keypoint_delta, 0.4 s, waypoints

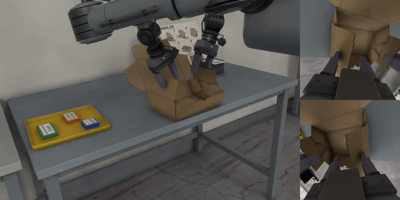R 192 341 1153, -32 92 -22, 76 38 53, 60. L 53 342 1054, 32 92 22, 76 -38 53, 60. Base. Camera 1264, -2 37 93, 100 6 0

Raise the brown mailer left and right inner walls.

R522503516501500500494498495 L478503485498501499506499505 B500500500
